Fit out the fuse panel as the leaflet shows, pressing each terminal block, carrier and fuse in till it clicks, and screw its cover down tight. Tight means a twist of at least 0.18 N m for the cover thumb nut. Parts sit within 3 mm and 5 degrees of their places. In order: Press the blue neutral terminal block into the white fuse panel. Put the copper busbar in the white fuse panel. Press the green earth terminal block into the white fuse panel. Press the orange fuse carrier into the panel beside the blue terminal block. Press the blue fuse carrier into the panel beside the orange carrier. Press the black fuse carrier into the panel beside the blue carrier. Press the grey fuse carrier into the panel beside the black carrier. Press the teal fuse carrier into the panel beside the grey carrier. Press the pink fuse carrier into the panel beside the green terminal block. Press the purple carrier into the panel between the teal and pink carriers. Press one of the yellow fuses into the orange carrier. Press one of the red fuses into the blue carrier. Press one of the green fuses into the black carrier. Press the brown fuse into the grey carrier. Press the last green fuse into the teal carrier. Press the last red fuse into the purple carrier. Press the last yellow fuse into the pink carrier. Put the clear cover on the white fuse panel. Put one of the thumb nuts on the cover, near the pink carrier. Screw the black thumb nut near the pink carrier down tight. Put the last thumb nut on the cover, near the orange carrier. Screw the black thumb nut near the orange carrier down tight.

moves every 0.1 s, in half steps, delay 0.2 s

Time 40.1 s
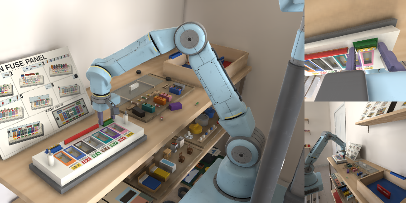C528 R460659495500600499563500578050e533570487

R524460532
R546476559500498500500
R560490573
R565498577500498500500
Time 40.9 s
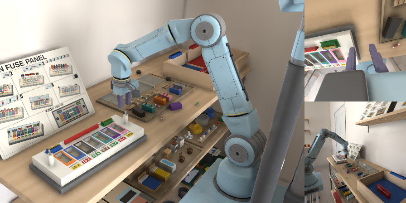C528 R480652519500600499561501579031e548564492

R563502578
R565504579501498498500
R563504578
R563502578500498500500
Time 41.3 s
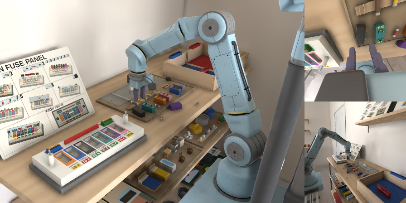C528 R494653536500600499560501580031e555563497

R564502581500498500500
R564504576500498500500
R557514568e523510536
R548522557501498498500
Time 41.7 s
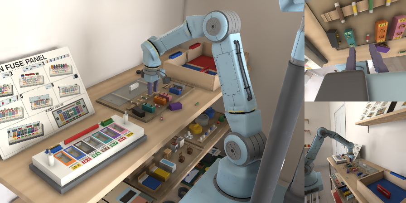C528 R508653553500600499558501581031e560564503

R529530537
R509536513
R501524502
hold
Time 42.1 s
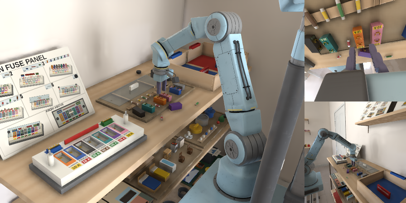C528 R515660562501600499558500582031e562566509

hold
hold
R497514497499498502500
R493528496501498502500
R494532498
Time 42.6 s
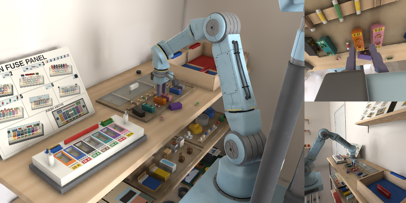C528 R515661562501600499558500582031e562567510

R498528499
R501518502
R501508502
R501502502
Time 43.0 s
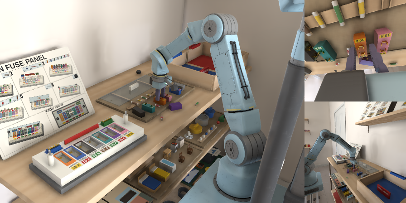C528 R514667561500600500557500582031e560569512

R502500501500500500469
hold
hold
hold
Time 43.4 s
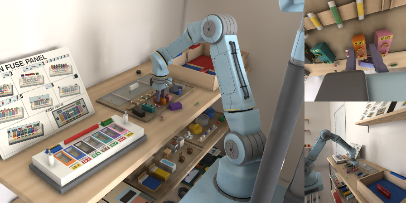C528 R515668562500600500557500582026e560569513

hold
hold
hold
hold
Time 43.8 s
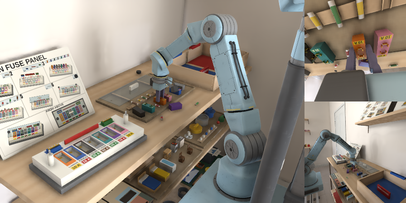C528 R515668562500600500557500582023e560569513

R500476500
R500448500
R501420498
R495404495
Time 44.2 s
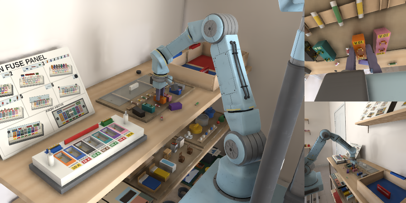C528 R515662562500600500557500582022e561567510

R481408472
R465428448
R452458428500502500500
R444484418
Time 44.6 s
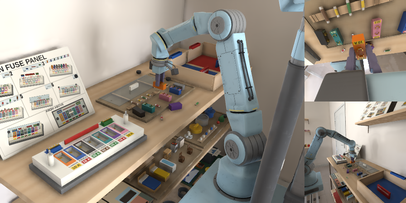C528 R512645558500600500557500582022e564563503

R438496410
R440500410498502499500
R440498410
R440498410
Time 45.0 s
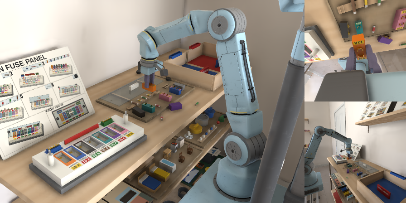C528 R498641537500600500558500581022e561560493

R440498410500502500500
R440500410
R440498410
R442498413499502502500
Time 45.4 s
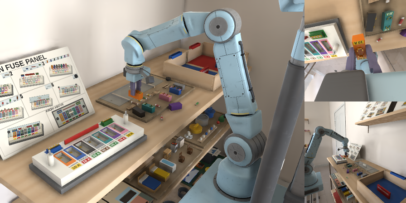C528 R484641516500600500559500581022e555560487

R440498412
R440498412500502500500
R440498412e460514488
R440498410e456516487
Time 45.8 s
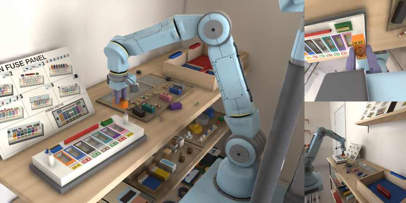C528 R471640497500600500560500580022e548562483

R440498410499502502500e453520482
R439498408
R440496410
R440498410500502500500
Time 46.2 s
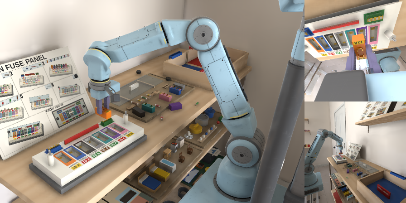C528 R458640477499600500561501579022e537566480

R440498410
R438498410
R440502410
R444514418499502502500
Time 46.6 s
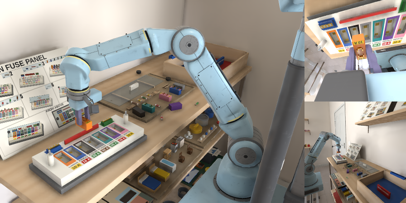C528 R445639457500600500562500578022e524574472

R457544438
R474568466
R490562485
R497544495
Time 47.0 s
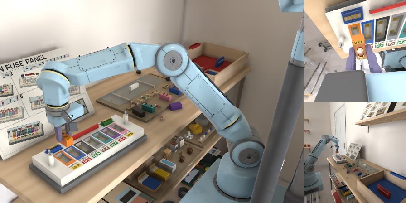C528 R436646443499600500563500578022e515581465

R500526500
R499518502
hold
hold
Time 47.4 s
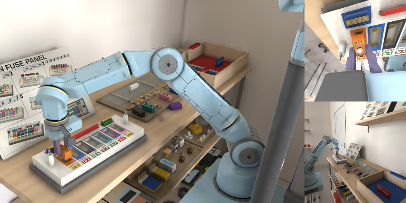C528 R435655442499600500563501578022e512584465

hold
R500506500501500498500
R499512502
R499516502
R502516501
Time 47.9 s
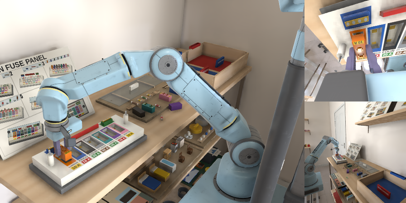C528 R435657442500600500563500578022e511585465

R500520500
R500526500
R500534500
R500538500
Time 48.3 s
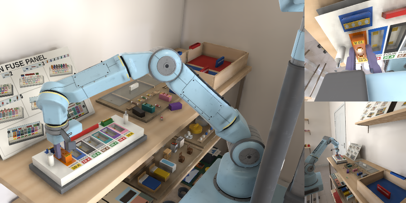C528 R435659443500600500563500578022e511585465

R500538500499500498500
hold
R500522500
R500514500
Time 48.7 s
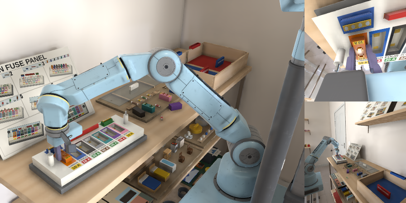C528 R435661443499600501563500578023e510586465

R500506500
R500498500
hold
hold
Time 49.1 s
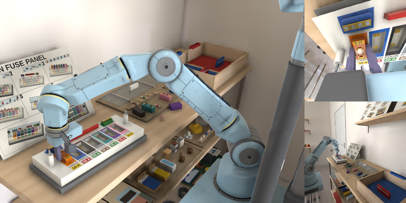C528 R435661443499600500563500578023e511586465

R499498498499500498510
R499498498499500498506
R499500498
hold
hold
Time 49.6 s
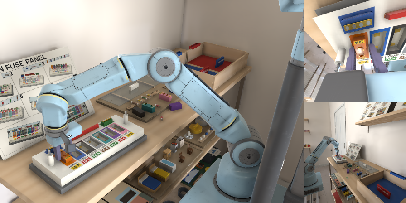C528 R435660442500600500563500578030e510586464

hold
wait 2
R500476500
R505454505500500500503
R521448529e529470523
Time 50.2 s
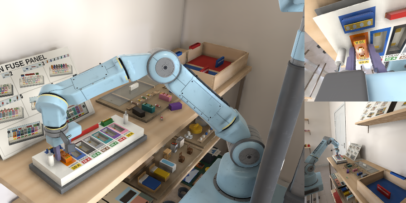C528 R435658442501600500563500578029e511586464

R537456558
R552472579
R559490583500498500500
R558500587
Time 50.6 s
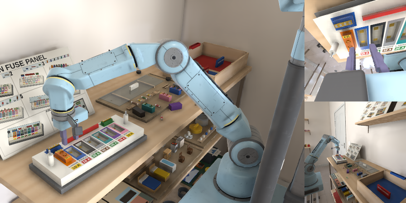C528 R442649453500600500563500578032e520577471

R560500590
R559498585
R562498590
R562500590501498498500
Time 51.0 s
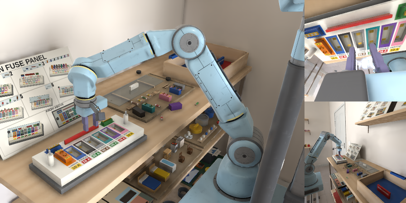C528 R455649473500600500562500578032e532569479

R560500588
R558498587
R558498587
R558500587500498500500
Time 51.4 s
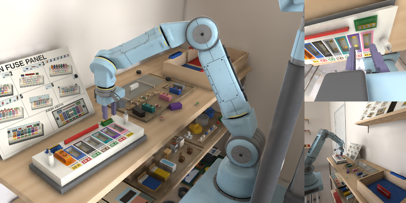C528 R469648493500600500561500579032e543564485

R560500590e540490526
R558498587e538492526
R560498590
R558498587501498498500
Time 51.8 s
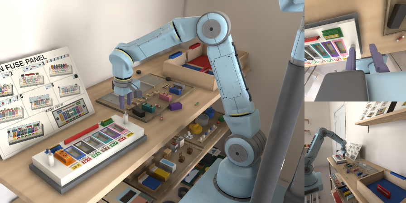C528 R482648512500600499561500580032e552561490

R558500587
R560500588
R560498588
R558498587
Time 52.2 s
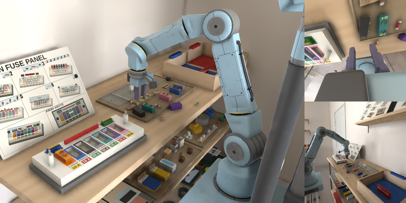C528 R495648532501600500560500580032e558561495

R558500589500498500500
R560500590
R558498587
R560498590
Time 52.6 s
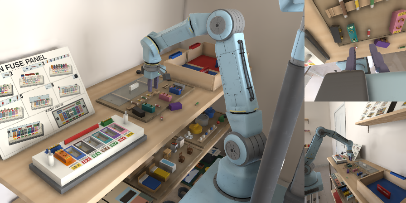C528 R508648551501600499559500581032e563562501

R560498590
R558500587500498500500
R558500587e521522550
R559506585
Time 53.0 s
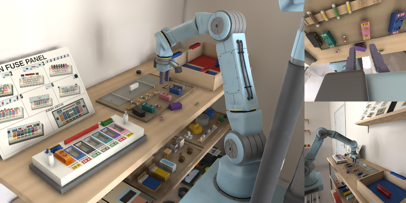C528 R521647571501600499559500581032e566566510

R554514580
R537532558
R523548536
R510550515
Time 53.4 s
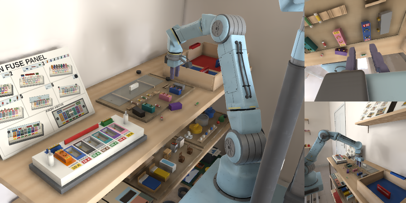C528 R533651588501600499558500581032e570572521

R505544505
R501526502
hold
hold
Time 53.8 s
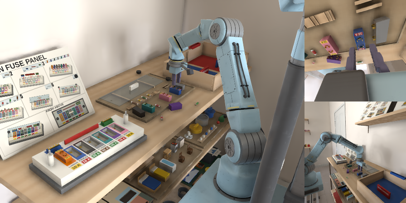C528 R534660590501600499558500581032e569575525

hold
R501516498500496500500
R501530498
R501534498
R500528500
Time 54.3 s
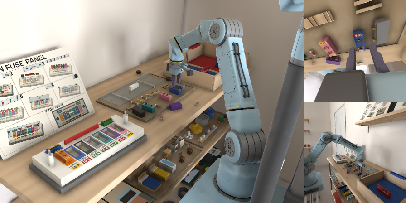C528 R534663590501600499557500582032e569575526

R500520500500498500500
R501510502
hold
hold
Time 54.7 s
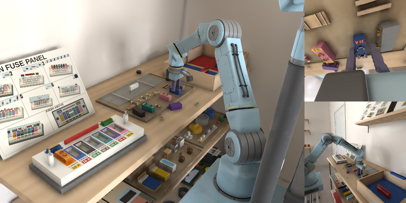C528 R534668590501600499556500583032e569577527

R500500500500500500468
hold
hold
hold
